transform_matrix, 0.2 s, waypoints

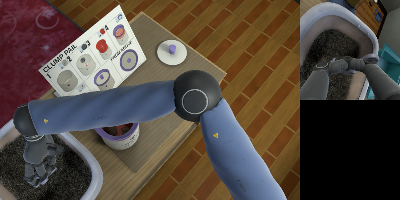R 791 143 178, -37 33 -87, -43 77 47, 0, tips 0 -3 165, 15 -26 117, -15 32 178. Base. Camera 444 -28 1173, 30 -26 -92, -65 -76 0
matrix: -0.827 -0.427 -0.366 0.791 -0.544 0.773 0.326 0.143 0.144 0.469 -0.872 0.178; gripper: 0.000; thumb: 0.000 -0.003 0.165; index: 0.015 -0.026 0.117; middle: -0.015 0.032 0.178
base: 0.000 0.000 0.000

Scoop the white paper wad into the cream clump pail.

matrix: -0.836 -0.469 -0.286 0.795 -0.546 0.767 0.339 0.146 0.060 0.439 -0.896 0.152; thumb: 0.000 0.003 0.162; middle: -0.015 0.015 0.173
